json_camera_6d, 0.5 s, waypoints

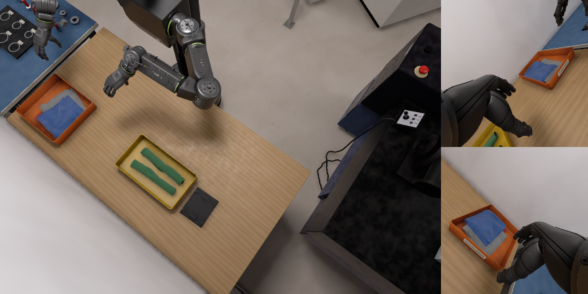R -741 -420 1215, -4 35 93, -55 77 -32, 70, tips 12 -2 104, 18 81 105, 3 80 105, -11 81 102, -24 81 89. L -437 -254 1164, -19 29 94, 84 -45 31, 70, tips 13 2 105, 17 -81 105, 3 -81 106, -10 -81 102, -23 -78 90. Base. Camera 2095, 0 -28 -96
{"right": {"position": [-0.741, -0.420, 1.215], "rotation": [0.836, 0.524, -0.163, -0.547, 0.775, -0.318], "gripper": 0.070, "thumb": [0.012, -0.002, 0.104], "index": [0.018, 0.081, 0.105], "middle": [0.003, 0.080, 0.105], "ring": [-0.011, 0.081, 0.102], "little": [-0.024, 0.081, 0.089]}, "left": {"position": [-0.437, -0.254, 1.164], "rotation": [-0.507, -0.846, 0.161, 0.841, -0.445, 0.308], "gripper": 0.070, "thumb": [0.013, 0.002, 0.105], "index": [0.017, -0.081, 0.105], "middle": [0.003, -0.081, 0.106], "ring": [-0.010, -0.081, 0.102], "little": [-0.023, -0.078, 0.090]}, "base": [0.000, 0.000, 0.000]}

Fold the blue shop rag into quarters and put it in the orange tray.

{"done": true}
